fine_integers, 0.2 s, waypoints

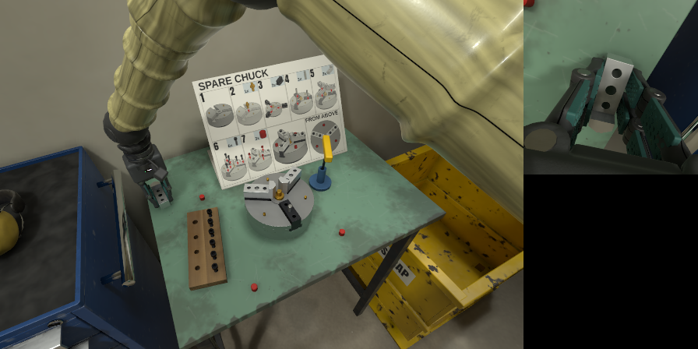R 860 62 29, 1 0 -100, -2 100 0, 26. Camera 297 52 582, 61 -34 -71, -52 -85 -4
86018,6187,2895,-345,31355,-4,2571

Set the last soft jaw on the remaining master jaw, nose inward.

84130,4896,5766,-341,31345,2,0
